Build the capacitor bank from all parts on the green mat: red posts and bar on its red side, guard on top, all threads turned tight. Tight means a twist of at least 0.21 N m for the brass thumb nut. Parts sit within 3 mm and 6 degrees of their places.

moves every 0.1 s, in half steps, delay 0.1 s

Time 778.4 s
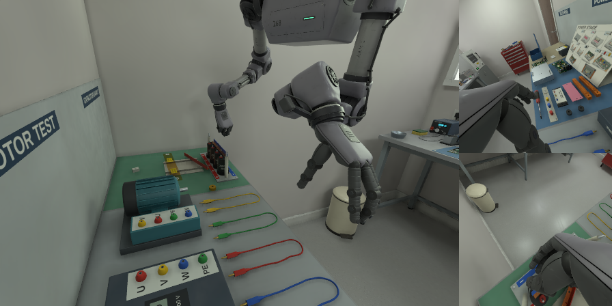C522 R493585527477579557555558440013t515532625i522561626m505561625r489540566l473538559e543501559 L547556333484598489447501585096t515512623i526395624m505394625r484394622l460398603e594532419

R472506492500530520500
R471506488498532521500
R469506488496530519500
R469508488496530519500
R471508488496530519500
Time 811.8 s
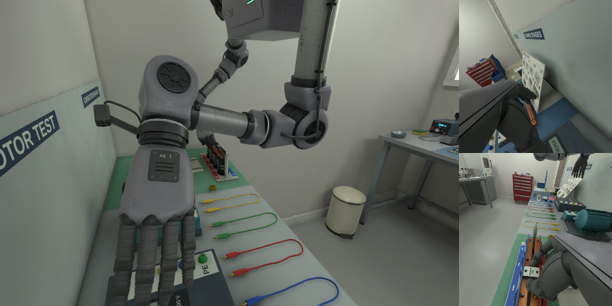C522 R485597503543589513510509401011t514528624i522565625m505545564r488542557l472540552e509491534 L474556300481598494473501596096t515512623i526395624m505394625r484394622l460398603e542532369

Rm500498508r500498507l500499505
Rm500500506r500499505l500499504
Ri500501500m500500504r500500504l500499503
R498498500l500499502
R496488501m500500501
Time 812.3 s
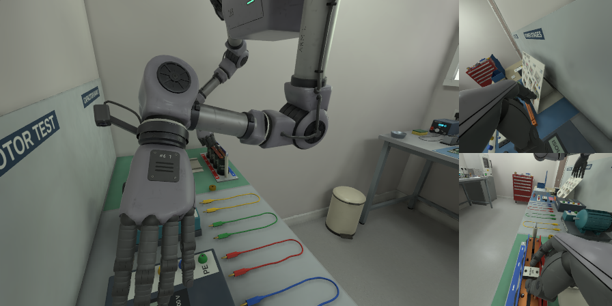C522 R485597503543589513510509401012t515528624i522566625m505543573r489540565l473538558e509491534 L474556300481598494473501596096t515512623i526395624m505394625r484394622l460398603e542532369

R494478499
R489464498
R487456495
R487460497
R493472497
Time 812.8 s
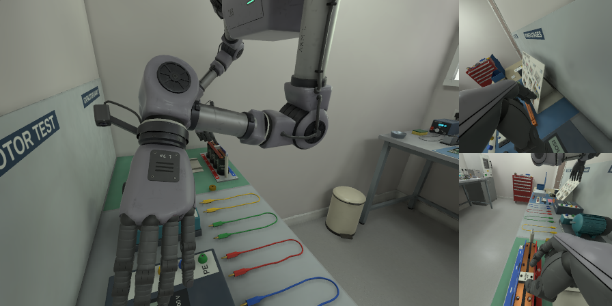C522 R483588503543589513510509401012t515528624i522566625m505543574r489540566l473538559e501480540 L474556300481598494473501596096t515512623i526395624m505394625r484394622l460398603e542532369

R498488498
hold
R500500500
hold
R498498502t500496500i500503500
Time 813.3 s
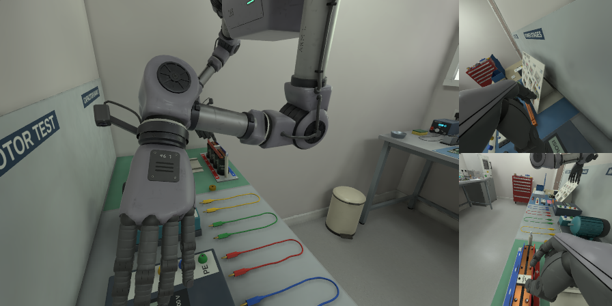C522 R482587502543589513510509401012t515528624i522566625m505543574r489540566l473538559e499478542 L474556300481598494473501596096t515512623i526395624m505394625r484394622l460398603e542532369

R495492505500496502500t500493500i501506500
R488486509499492506500t500490500i501509500
R480490512499484513500t500489500i501510500
R477496515498478517500t500490500i501509500
R473504518498472519500
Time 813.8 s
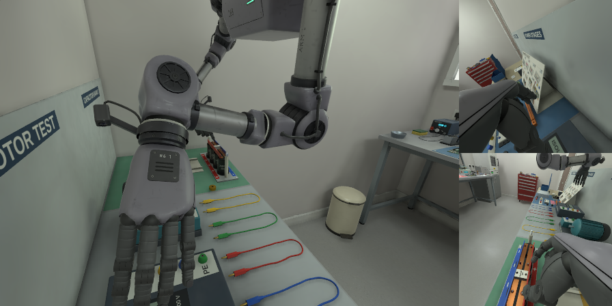C522 R478585505534593516520510403031t515514624i523578625m505543574r489540566l473538559e493472543 L474556300481598494473501596096t515512623i526395624m505394625r484394622l460398603e542532369

R472510520498470519500
R470514521500468518500
R470514521502468518500
R468516521502468520500
R468518523504468520500
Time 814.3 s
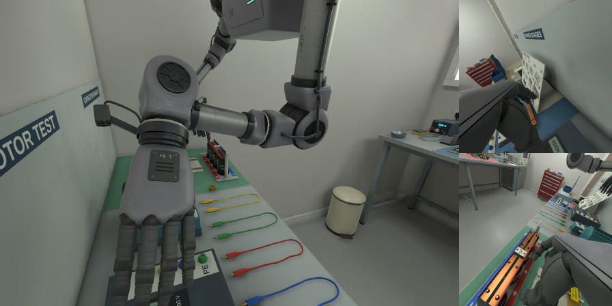C522 R469588511512597522545515412036t515511624i524581625m505543574r489540566l473538559e495476542 L474556300481598494473501596096t515512623i526395624m505394625r484394622l460398603e542532369

R466518524506466517500
R466518524505468515500
R464518524508468517500
R464520524510468516500
R466518522511468514500
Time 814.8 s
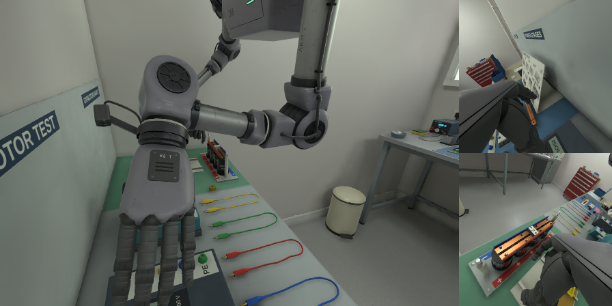C522 R459593518489595528566528431036t515511624i524581625m505543574r489540566l473538559e501486538 L474556300481598494473501596096t515512623i526395624m505394625r484394622l460398603e542532369

R464518522515466511500
R463518520517466511500
R465520516516468509500
R466518513518468506500
R467516509521470502500
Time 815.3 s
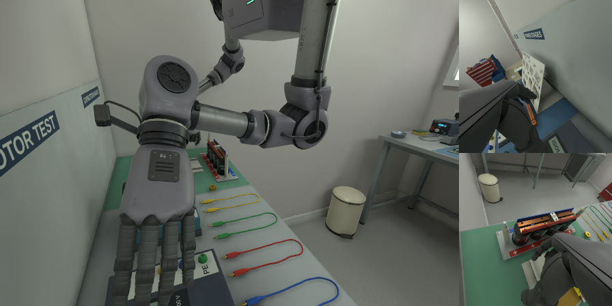C522 R448598523472590534581542458036t515511624i524581625m505543574r489540566l473538559e505501528 L474556300481598494473501596096t515512623i526395624m505394625r484394622l460398603e542532369

R467516501522470499500
R470516492524470497500
R474514483523472491500
R473514471524474487500
R474512456523476485500
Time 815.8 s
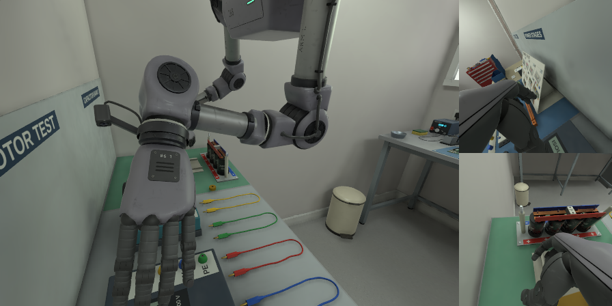C522 R440602521466584543590542490036t515511624i524581625m505543574r489540566l473538559e504519507 L474556300481598494473501596096t515512623i526395624m505394625r484394622l460398603e542532369

R476510444522478481500
R477508431520478477500
R475506422519478475500
R475508413517478474500
R474512407515480474500
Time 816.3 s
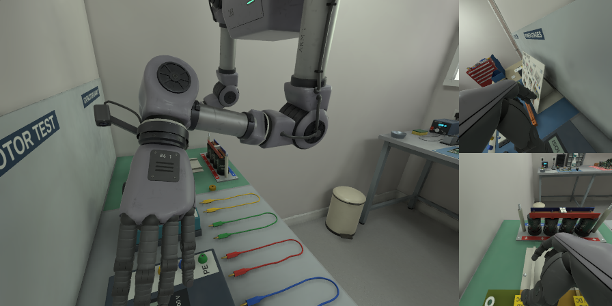C522 R434604502474582551596521516036t515511624i524581625m505543574r489540566l473538559e495531477 L474556300481598494473501596096t515512623i526395624m505394625r484394622l460398603e542532369

R478524419511482477500
R484536434508486482500
R496540462504492489500
R504534489501498496500
R507520503
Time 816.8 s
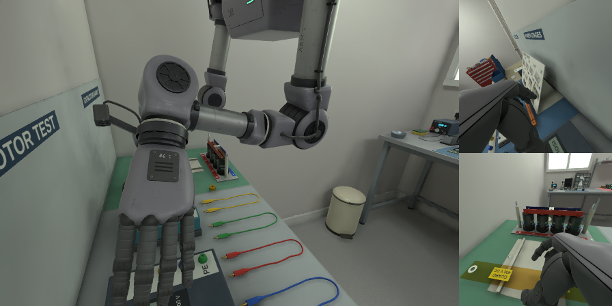C522 R432612488480582554596506527036t515511624i524581625m505543574r489540566l473538559e483531460 L474556300481598494473501596096t515512623i526395624m505394625r484394622l460398603e542532369

R502506502
hold
hold
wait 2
R497514505500498500500
R494528510
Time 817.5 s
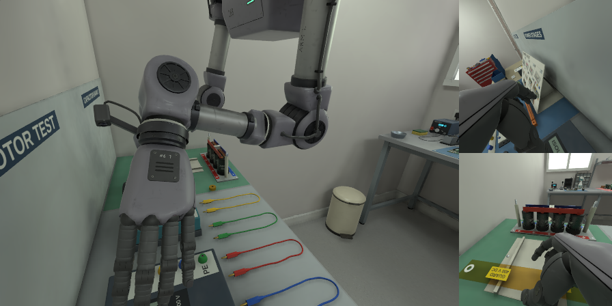C522 R432613489480582554596506527036t515511624i524581625m505543574r489540566l473538559e482531459 L474556300481598494473501596096t515512623i526395624m505394625r484394622l460398603e542532369

R494532510
R496528509
R497518507
hold
hold
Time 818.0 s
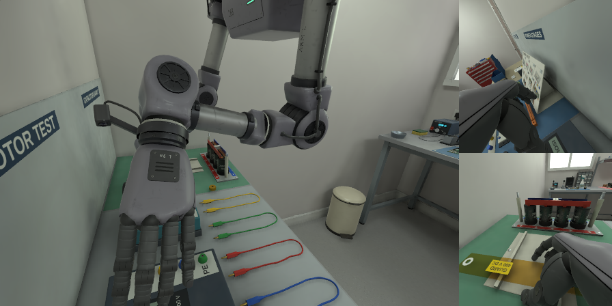C522 R431620491479582554596506528036t515511624i524581625m505543574r489540566l473538559e476530458 L474556300481598494473501596096t515512623i526395624m505394625r484394622l460398603e542532369

R502500500500500498500
hold
hold
Rt500503500i500498500
Rt500507500i500495500
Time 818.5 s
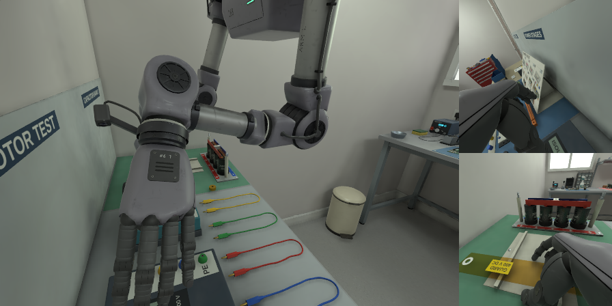C522 R431620491480582554596505528034t515513624i523580625m505543574r489540566l473538559e476530458 L474556300481598494473501596096t515512623i526395624m505394625r484394622l460398603e542532369

Rt500509500i499492500
Rt500510500i499490500
Rt500501500i500498500
Rt501507499i500493499m500500498r500500498l500500499
Rt501514498i499486497m500500497r500500497l500500497
Rt502516497i499484496m500500497r500500497
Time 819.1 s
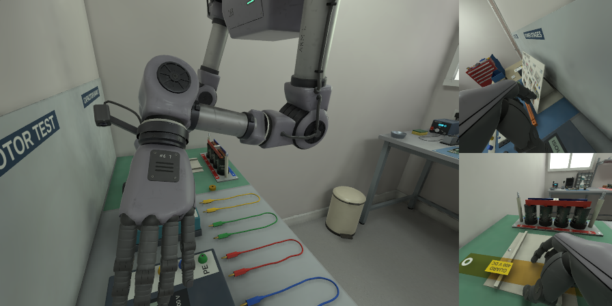C522 R431620491480582554596505528025t515519624i523574625m505544572r489540564l473538558e476530458 L474556300481598494473501596096t515512623i526395624m505394625r484394622l460398603e542532369

R500498500t502519496i499481495m500500497r500500497l500500498
R500488500m500500497r500500497l500500498
R498476500m500500497r500500497l500500498
R496452501m500500497r500501497l500500498
R500432502
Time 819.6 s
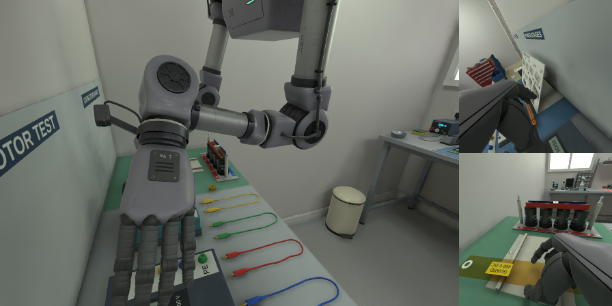C522 R430614491480582553596505528024t513519624i523574625m505544567r489541559l473538554e481531460 L474556300481598494473501596096t515512623i526395624m505394625r484394622l460398603e542532369

R522422506502498502500m500500497r500501498l500501498
R547422508
R574434511502500500500m500501497r500501498l500501498
R589446514
R598458516500502500500
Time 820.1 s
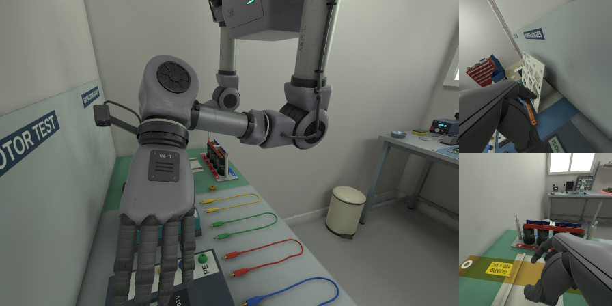C522 R444596493479582554596506528025t513519624i523574625m505544563r488542556l473539552e504532468 L474556300481598494473501596096t515512623i526395624m505394625r484394622l460398603e542532369

R598466516t504519497r500501499l500501499
R598470518500502500500
R600472519500504498500
R600472519
R596474518502504500500
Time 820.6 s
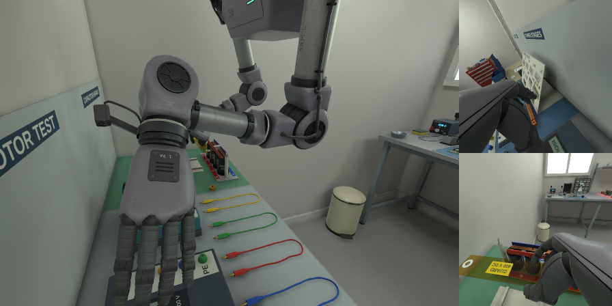C522 R471587498480582553596506526025t514519625i523574625m505545563r488543555l472540551e530525475 L474556300481598494473501596096t515512623i526395624m505394625r484394622l460398603e542532369

R586478518
R571484515502504500500
R545498509500504500500
R523510503
R509512502t504519496
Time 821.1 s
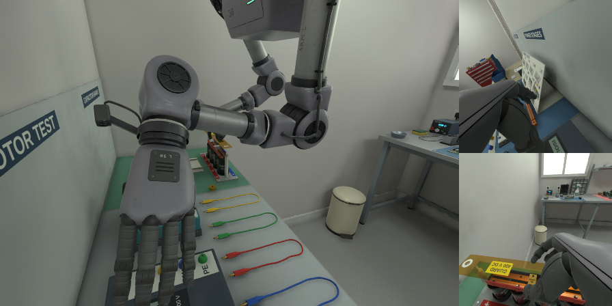C522 R487585501481582554597506524025t514519625i523574625m505545563r488543555l472540551e543518478 L474556300481598494473501596096t515512623i526395624m505394625r484394622l460398603e542532369

hold
hold
R500500500
hold
hold
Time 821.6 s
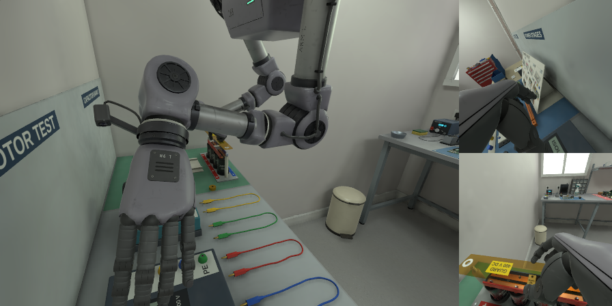C522 R487586501482582554597506523025t514519625i523574625m505545563r488543555l472540551e544517478 L474556300481598494473501596096t515512623i526395624m505394625r484394622l460398603e542532369

R498508500502500500500
R498514500504500499500
R500518500
R500518500
R500520500
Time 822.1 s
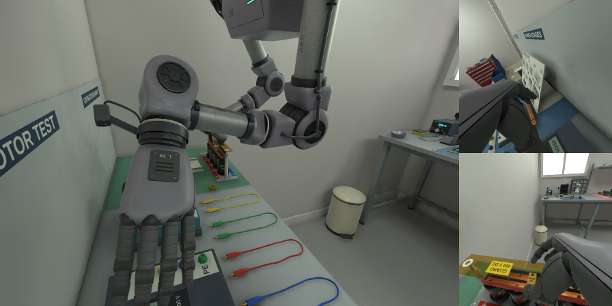C522 R487590502482581556597505524025t514519625i523574625m505545563r488543555l472540551e542519477 L474556300481598494473501596096t515512623i526395624m505394625r484394622l460398603e542532369

R498522500
R500522500
R500520500
R500514500t505519496
R500508500
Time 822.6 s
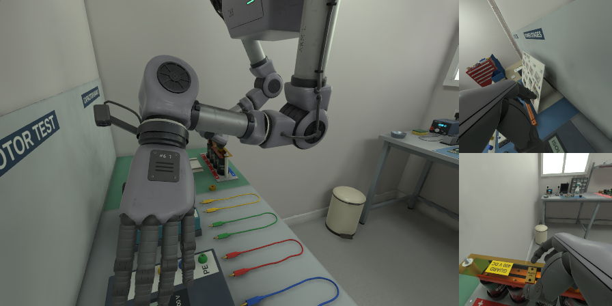C522 R487595502482581556597505524025t515519625i523574625m505545563r488543555l472540551e540520476 L474556300481598494473501596096t515512623i526395624m505394625r484394622l460398603e542532369

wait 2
Rt502515497i499486497
Rt501505499i500495499
Rt500499500i500501500
hold
Rt500499500
Rt500499500i500501500
Rt500497500i500502500
Rt500493500i500506500m500499503r500499503l500499502
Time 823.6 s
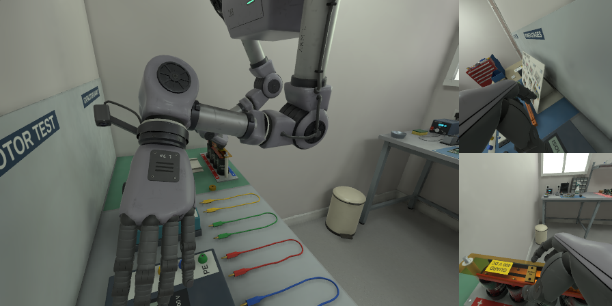C522 R487595502482581556597505524030t516516625i523578625m505545563r488543555l472540551e540520476 L474556300481598494473501596096t515512623i526395624m505394625r484394622l460398603e542532369

R500500500502500502500t500495500i501505500m500499507r500497506l501498505
Ri500502500m500498507r500498507l501498506
R500500500500500500500t499500500m500500506r500499506l500499502
Rm500500505r500500504l500500502
Rr500500503l500500503
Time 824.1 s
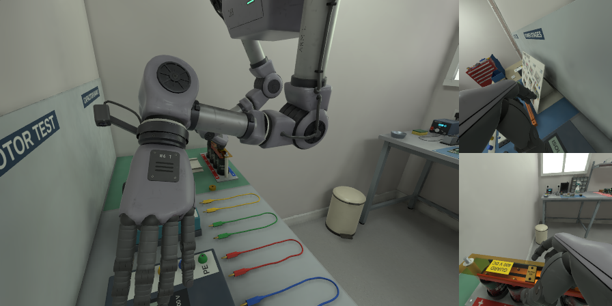C522 R487595502482581556597506524035t515512625i524581625m505543572r489540564l473538556e540520476 L474556300481598494473501596096t515512623i526395624m505394625r484394622l460398603e542532369

hold
R502498500l500500504
R503488495l500500504
R504472489
R504454489l500500499
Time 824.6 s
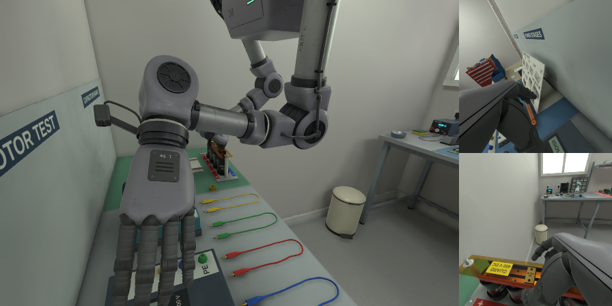C522 R488592501482581556597506524035t515512625i524581625m505543574r489541566l473537562e541519475 L474556300481598494473501596096t515512623i526395624m505394625r484394622l460398603e542532369

R502444491
R502456498
R500474500
R500488502
hold
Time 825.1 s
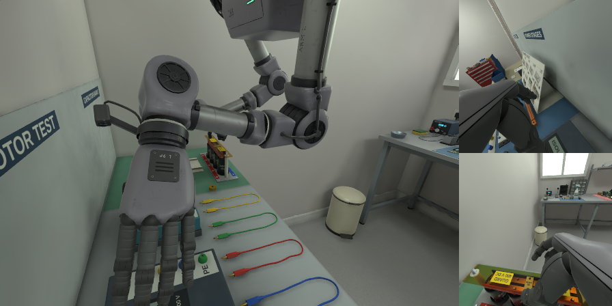C522 R488583500482581556597506524035t515512625i524581625m505543574r489541566l473537560e545517475 L474556300481598494473501596096t515512623i526395624m505394625r484394622l460398603e542532369

R498500500
hold
hold
hold
B496500500
B486501500
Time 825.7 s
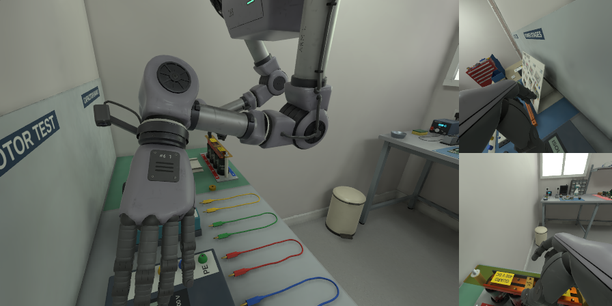C522 R488583500482581556597506524035t515512625i524581625m505543574r489541566l473537560e545517475 L474556300481598494473501596096t515512623i526395624m505394625r484394622l460398603e543532370

B472503500
B458505500
B448507500
B442507500
B440507500
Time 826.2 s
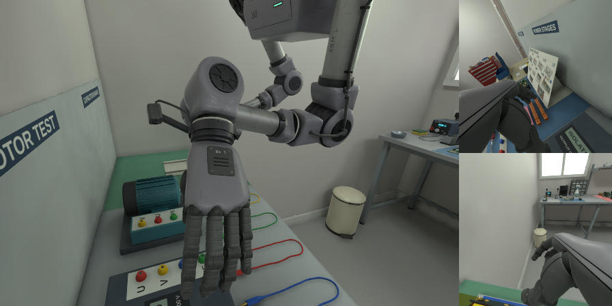C522 R510583505482581556597505524035t515512625i524581625m505543574r489541566l473537560e567517480 L496556305481598494473501596096t515512623i526395624m505394625r484394622l460398603e565532375

B442507500
B449506500
B459505500
B473503500
B488501500
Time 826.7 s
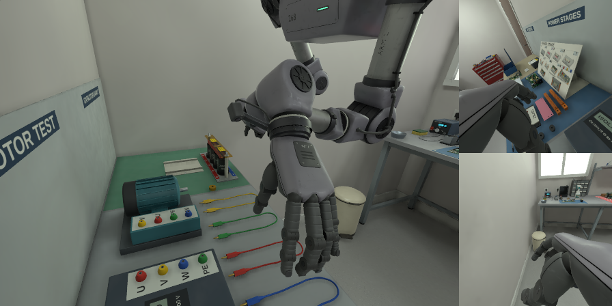C522 R535583511482581556597505524035t515512625i524581625m505543574r489541566l473537560e592517486 L521556311481598494473501596096t515512623i526395624m505394625r484394622l460398603e589532381

hold
hold
hold
hold
hold
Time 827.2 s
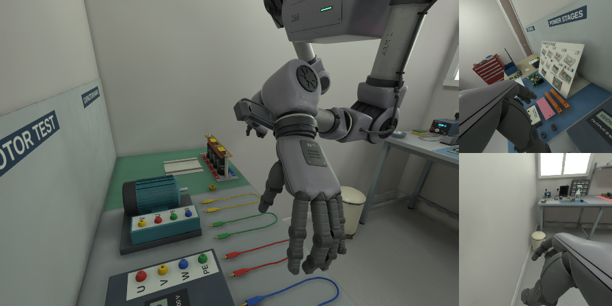C522 R535583511482581556597506524035t515512625i524581625m505543574r489541566l473537560e592517486 L521556311481598494473501596096t515512623i526395624m505394625r484394622l460398603e589532381

hold
Rt500499500i500502501m500500503
Rt500492501i501509502m500502518
Rt500483500i502518500m500521539
Rt500480499i502519499m500545544
Rt501484498i501511499m500554531
Ri501507498
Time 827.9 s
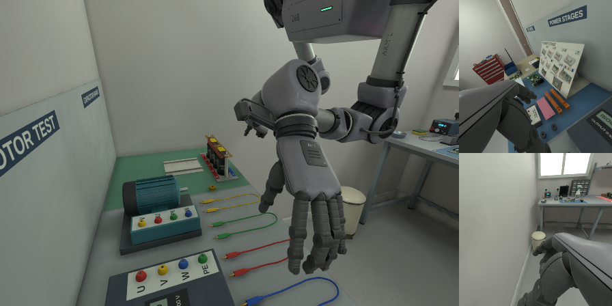C522 R535583511482581556597506524080t514493624i525601626m505574621r489541566l473537560e592517486 L521556311481598494473501596096t515512623i526395624m505394625r484394622l460398603e590532381

Rm500522501
Rt500499500
hold
hold
R492492500497502505500t500501501i500502500m500499500
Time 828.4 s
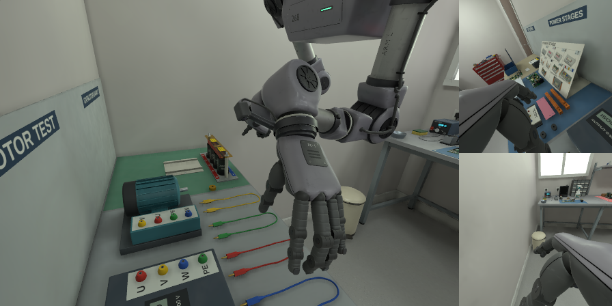C522 R535583511482581556597506524096t515487623i525601626m505606626r489541566l473537560e592517486 L521556311481598494473501596096t515512623i526395624m505394625r484394622l460398603e590532381

R481486498493506508500t500504502i500498500m500496500
R470484494490510512500t500507501i499494500m500493500
R463486488488512519500t500510501i499491500m500490500
R458494476482516522500t500512501i499491500m500490500
R459504464480518521500i499491500m500489500
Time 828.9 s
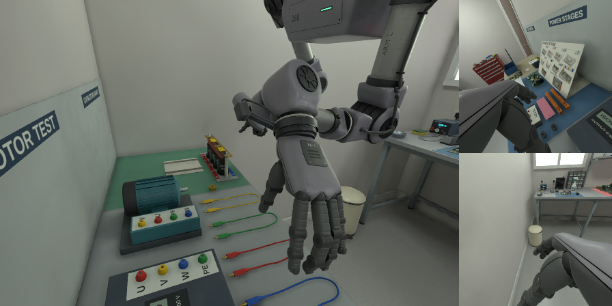C522 R528580509476583551597519515084t515496624i525593626m505596625r489541566l473537560e589518490 L521556311481598494473501596096t515512623i526395624m505394625r484394622l460398603e590532381

R459512452478520521500i499490500m500489500
R459518441476520520500t499503499i499490500m500489500
R457522432475520518500t499506499i499490499m500489499
R452526422472518514500t500509500i500496500m500495500
R453526416472516510500t500509500i500496500m500495500
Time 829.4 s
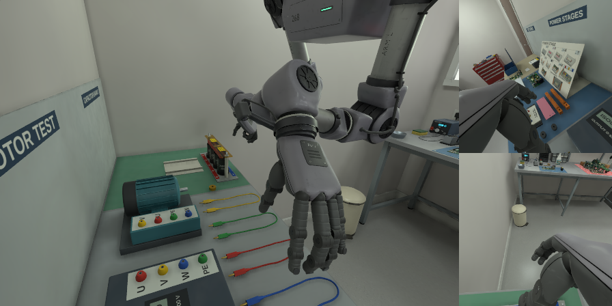C522 R516584493470587538593536491056t515507625i523578625m505579625r489541566l473537560e582523485 L521556311481598494473501596096t515512623i526395624m505394625r484394622l460398603e590532381

R453524416473514508500t500509500i500497500m500496500
R454522412474512504500t500500499m500498500
R452522410476512501500t500506499i500494499m500495499r500500499l500500498
R452522410475512497500t500502500i500499500m500499500r500499500l500500499
R452524412476510493500t500502500i500499500
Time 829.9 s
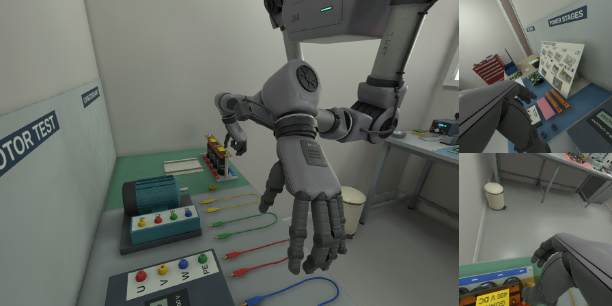C522 R504591469470593521589535471041t515517624i523572625m505574625r489541565l473537559e570529473 L521556311481598494473501596096t515512623i526395624m505394625r484394622l460398603e590532381

R449526415477510489500t500507500i500498500m500497500r500500499
R448530419478510484500t500502500i500501500m500501500r500500501l500500501
R448540429481512480500i500502500m500501500r500500501
R450550441482512475500t500498500
R458558466487510476500
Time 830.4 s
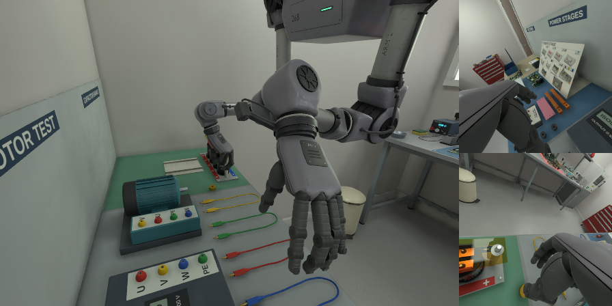C522 R491600447485599505589515456039t515520624i523574625m505574625r489540566l473537559e547532466 L521556311481598494473501596096t515512623i526395624m505394625r484394622l460398603e590532381

R468560486491510479500
R485550499497506484500
R497536503498502492500
R500520502
hold
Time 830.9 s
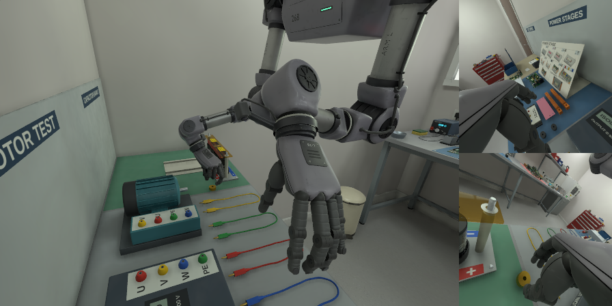C522 R486613444500600500587500451040t515519624i523574625m505574625r489540566l473537560e533532466 L521556311481598494473501596096t515512623i526395624m505394625r484394622l460398603e590532381

hold
hold
R498514502
R498530502
R498534502
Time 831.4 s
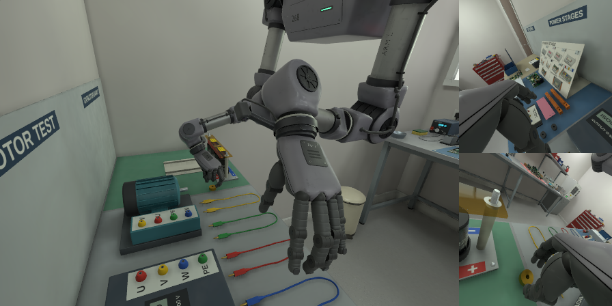C522 R486616444500600500587500451040t515519624i523574625m505574625r489540566l473537560e531531466 L521556311481598494473501596096t515512623i526395624m505394625r484394622l460398603e590532381

R498530500
R500520500
R500506500500500500500
hold
hold
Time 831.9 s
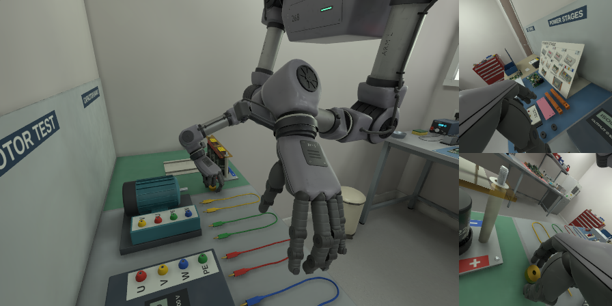C522 R486620444500600500587500451040t515519624i523574625m505574625r489540566l473537560e528531465 L521556311481598494473501596096t515512623i526395624m505394625r484394622l460398603e590532381

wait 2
Rt500504500i500497500m500497500
Rt500507500i499494500m500493500
Rt500510500i499491500m500491500
Rt500511500i499489500m500490500
Rt500504499i500498499m500498499
Rt502515495i500494497m500495497r500500498l500501498
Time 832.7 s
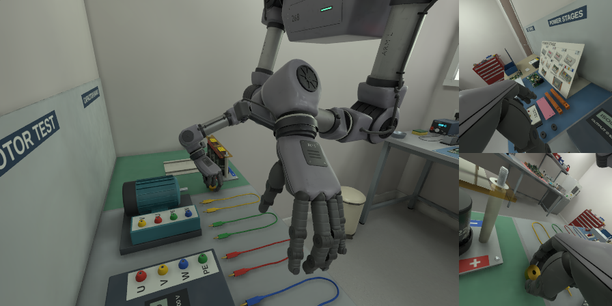C522 R486620444500600500587500451023t515527625i522566626m505565626r489540566l473537560e529531465 L521556311481598494473501596096t515512623i526395624m505394625r484394622l460398603e590532381

Rt503527490i499488496m500490495r500500497l500500497
Rt504530487i499484495m500487494r500500497
R500490500t504529488i499482495m500485494r500500497l500500498
R500474500r500500497l500500498
R503450505500502500500i498481494r500500497l500500498
